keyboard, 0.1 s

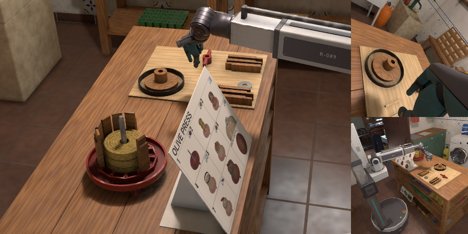R 11 975 1682, 11 99 6, -42 0 91, 10, tips 15 27 122, 15 68 123, 7 36 87, -9 32 79, -18 32 70. Base. Camera 1137, -3 58 81, 100 5 0

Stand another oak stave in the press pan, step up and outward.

> d16 f5 w23 e5
